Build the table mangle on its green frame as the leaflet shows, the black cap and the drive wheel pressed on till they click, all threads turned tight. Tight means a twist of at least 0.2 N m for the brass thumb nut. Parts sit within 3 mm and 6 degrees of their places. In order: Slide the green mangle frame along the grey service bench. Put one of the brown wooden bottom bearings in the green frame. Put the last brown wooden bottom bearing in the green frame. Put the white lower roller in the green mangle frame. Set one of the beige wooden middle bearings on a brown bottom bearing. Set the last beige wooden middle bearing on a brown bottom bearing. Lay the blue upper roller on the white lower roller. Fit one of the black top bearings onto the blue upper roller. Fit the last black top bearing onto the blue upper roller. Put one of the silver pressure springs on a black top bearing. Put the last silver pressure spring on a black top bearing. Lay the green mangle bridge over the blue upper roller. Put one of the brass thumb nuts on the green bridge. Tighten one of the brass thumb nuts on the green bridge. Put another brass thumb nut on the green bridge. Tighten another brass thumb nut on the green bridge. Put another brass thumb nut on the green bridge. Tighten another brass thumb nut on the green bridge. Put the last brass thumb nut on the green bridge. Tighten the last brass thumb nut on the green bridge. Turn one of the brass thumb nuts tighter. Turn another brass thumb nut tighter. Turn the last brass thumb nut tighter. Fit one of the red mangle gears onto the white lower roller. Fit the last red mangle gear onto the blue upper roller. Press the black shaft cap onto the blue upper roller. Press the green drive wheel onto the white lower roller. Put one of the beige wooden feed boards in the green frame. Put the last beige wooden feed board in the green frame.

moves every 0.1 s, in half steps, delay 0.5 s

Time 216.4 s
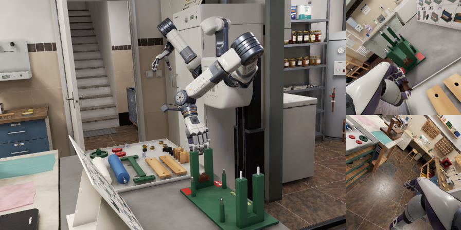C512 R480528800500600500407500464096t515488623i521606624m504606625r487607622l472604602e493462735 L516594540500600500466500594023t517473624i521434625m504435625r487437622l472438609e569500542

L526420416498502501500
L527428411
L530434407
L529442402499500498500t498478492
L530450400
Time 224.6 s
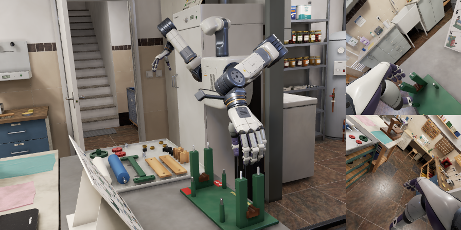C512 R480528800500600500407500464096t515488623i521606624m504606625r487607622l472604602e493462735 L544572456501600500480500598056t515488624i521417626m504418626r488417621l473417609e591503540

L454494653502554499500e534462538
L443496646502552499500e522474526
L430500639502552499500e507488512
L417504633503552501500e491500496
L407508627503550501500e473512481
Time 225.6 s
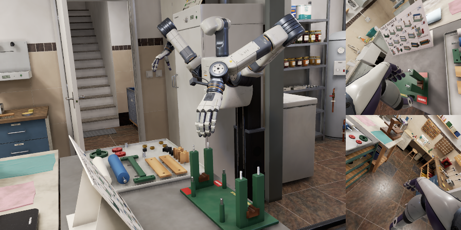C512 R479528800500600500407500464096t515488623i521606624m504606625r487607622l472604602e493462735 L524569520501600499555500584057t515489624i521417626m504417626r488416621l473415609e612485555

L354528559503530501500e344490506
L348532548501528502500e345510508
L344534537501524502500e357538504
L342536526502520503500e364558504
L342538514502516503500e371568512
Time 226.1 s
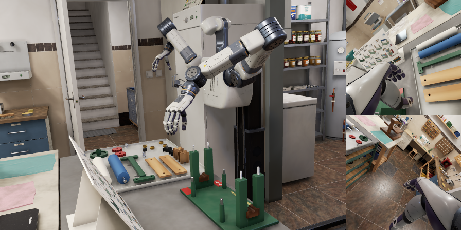C512 R479528800500600500407500464096t515488623i521606624m504606625r487607622l472604602e493462735 L496573544501600499580500560057t515489624i521417626m504417626r488416621l473415609e592487548

L343538507502514503500e371566528
L353536501501510502500e383578530
L396524500499506503500e424564521
L450514497
hold
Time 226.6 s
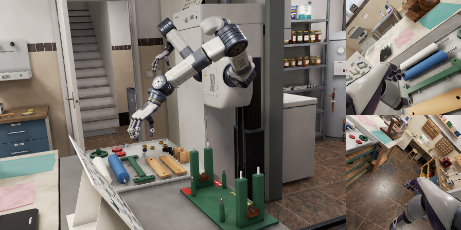C512 R479528800500600500407500464096t515488623i521606624m504606625r487607622l472604602e493462735 L460581554501600500591499542057t515489624i521417626m504417626r488416621l473415609e557491550

hold
hold
hold
hold
hold
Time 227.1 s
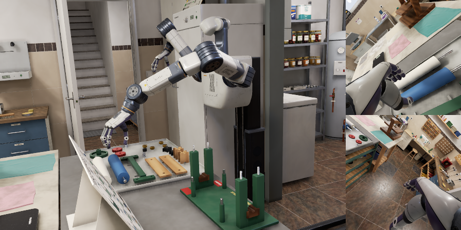C512 R479528800500600500407500464096t515488623i521606624m504606625r487607622l472604602e493462735 L436587554501600500593499536057t515489624i521417626m504417626r488416621l473415609e535505555

L500472500
L500442500
L500418500
L500418500
L500428500
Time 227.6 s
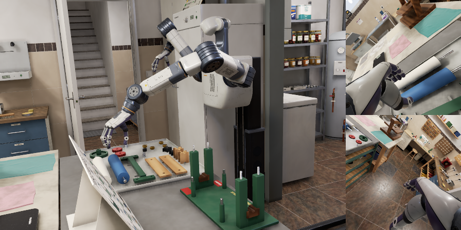C512 R479528800500600500407500464096t515488623i521606624m504606625r487607622l472604602e493462735 L436587554500600500593500537057t515489624i521417626m504417626r488416621l473415609e535505555

L500446500
L500468500
hold
hold
hold
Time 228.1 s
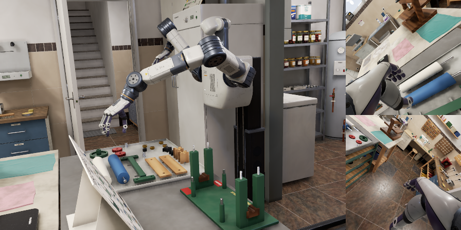C512 R480528800500600500407500464096t515488623i521606624m504606625r487607622l472604602e493462735 L436574554500600500593500537057t515489624i521417626m504417626r488416621l473415609e538500555

hold
L502498496
L506494490499500503500
L509488479499500505500
L513482470498500508500
L518476460499500510500e535490485
L526470448498500513500e546484483
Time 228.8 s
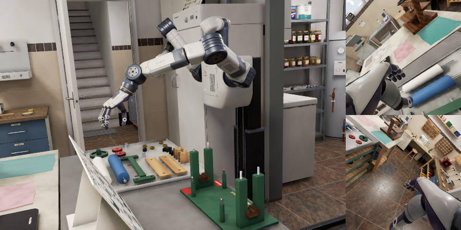C512 R479528800500600500407500464096t515488623i521606624m504606625r487607622l472604602e493462735 L436567554500600500593500537057t515489624i521417626m504417626r488416621l473415609e539498555

L532466440497498515500e556482482
L539462436497498518500e566486478
L548460431496500521500e576488475
L555460431498502524500e585492475
L561464433499502526500e592498475
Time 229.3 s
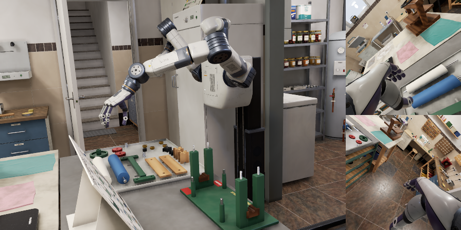C512 R479528800500600500407500464096t515488623i521606624m504606625r487607622l472604602e493462735 L438564549495600499593505537057t515489624i521417626m504417626r488416621l473415609e544497552

L568466438501502530500e599508475
L571470447504502530500e604516477
L573476458506504534500e607528478
L570482474508506537500e606542480
L567490492510510541500e604554484
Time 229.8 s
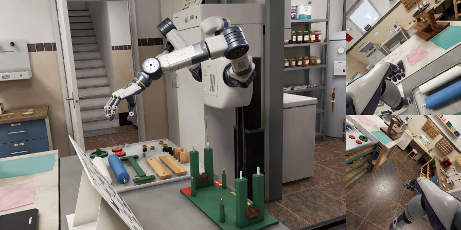C512 R479528800500600500407500464096t515488623i521606624m504606625r487607622l472604602e493462735 L446556535482598496591518537057t515489624i521417626m504417626r488416621l473415609e560493547

L560494512512512544500e600572486
L550494531514514548500e592584487
L541496548517516550500e578598492
L532500548520512546500e560602496
L522514531520506535500e543604498
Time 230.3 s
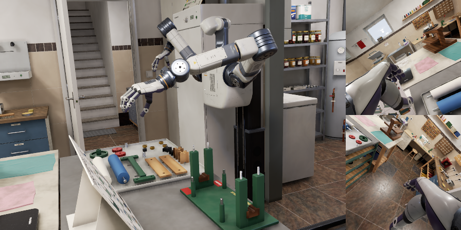C512 R479528800500600500407500464096t515488623i521606624m504606625r487607622l472604602e493462735 L463548521454589500583543535057t515489624i521417626m504417626r488416621l473415609e585498542

L514538496521496516500e522600499
Re498498501 L504570463523488496500e505594501
Re498502501 L498596444524482482500e489590502
L486608448525484474500e472588500
L475614461524484470500e459584501
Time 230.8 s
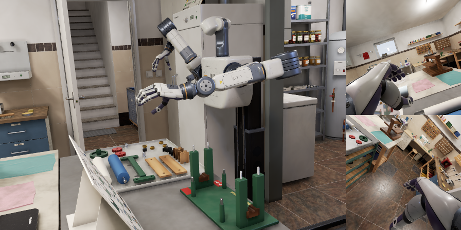C512 R480528800500600500407500464096t515488623i521606624m504606625r487607622l472604602e493462735 L474545529425564516565568534057t515489624i521417626m504417626r488416621l473415609e606519539

L463612480525488467500e443580501
L451604498522492466500e431568500
L440598516520496466500e420562502
L432590530515498466500e410550503
L426580540511502466500e403542507
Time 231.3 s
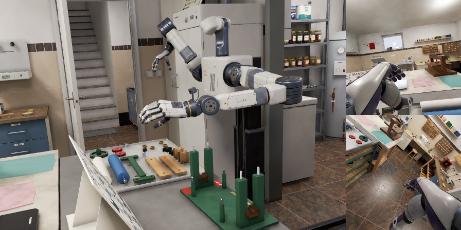C512 R480528800500600500407500464096t515488623i521606624m504606625r487607622l472604602e493462735 L475562522425562520562559551057t515489624i521417626m504417626r488416621l473415609e607542539

L422568549507506468500e397528509
L421556555503508468500e393516511
L421544559498508469500e392502513
L422530561494510469500e392490516
L427518558489512472500e395480519
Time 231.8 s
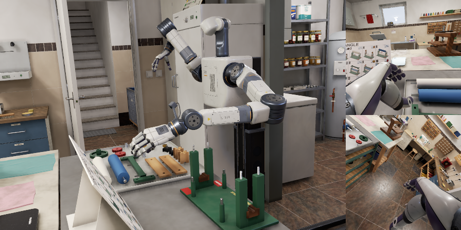C512 R479528800500600500407500464096t515488623i521606624m504606625r487607622l472604602e493463735 L463587523443577529572530563057t515489624i521417626m504417626r488416621l473415609e590558540

L430508554485512474500e397474522
L434502550483514478500e404468525
L436498546482516480500e408464528
L440494539480516481500e412460532
L444488535479516484500e422458533
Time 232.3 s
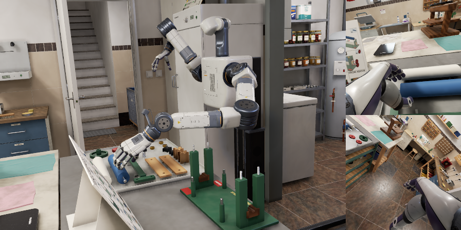C512 R479528800500600500407500464096t515488623i521606624m504606625r487607622l472604602e493462735 L446601537466588533580508559057t515489624i521417626m504417626r488416621l473415609e564562543

L449482527477516488500e427456533
L455478519478514490500e440458532
L461476513479512491500e448460530
L468474509483510494500e455464526
L473476506485508495500e467470523
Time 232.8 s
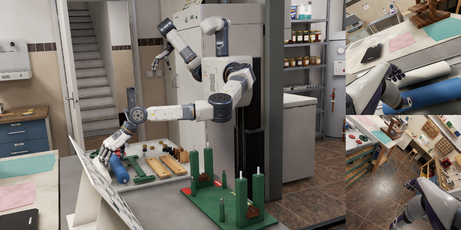C512 R479528800500600500407500464096t515488623i521606624m504606625r487607622l472604602e493462735 L431602548487596524588500548057t515489624i521417626m504417626r488416621l473415609e542554549

L479478503486506496500e474476519
L485482502489504497500e483480514
L491488501
L496494500497502499500
hold
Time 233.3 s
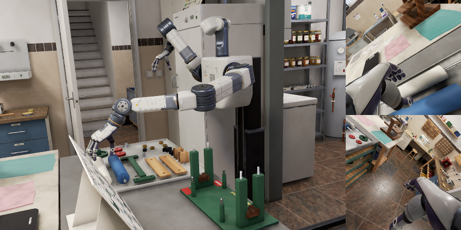C512 R479528800500600500407500464096t515488623i521606624m504606625r487607622l472604602e493462735 L421597552498600507593499538057t515489624i521417626m504417626r488416621l473415609e527544557

hold
L500500500
hold
L500504500
L500520500
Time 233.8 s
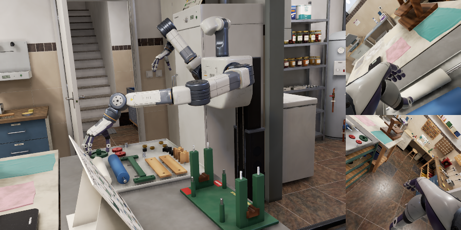C512 R479528800500600500407500464096t515488623i521606624m504606625r487607622l472604602e493462735 L417593552500600500594500535057t515489624i521417626m504417626r488416621l473415609e523540560

L500534500
L500538500
L500532500
hold
L503508501
L500500500
hold
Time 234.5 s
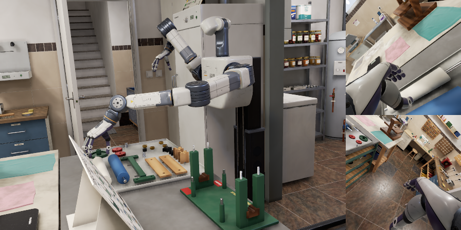C512 R480528800500600500407500464096t515488623i521606624m504606625r487607622l472604602e493462735 L417597552500600500594500534057t515489624i521417626m504417626r488416621l473415609e523542560

hold
L500504500
L500522500
L503542501500498500500
L501552502
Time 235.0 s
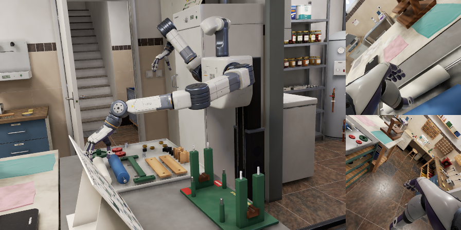C512 R479528800500600500407500464096t515488623i521606624m504606625r487607622l472604602e493462735 L417601552500600500594500534057t515489624i521417626m504417626r488416621l473415609e523544561

L502548499
L500544500
L500538500
L500524500
L500512500
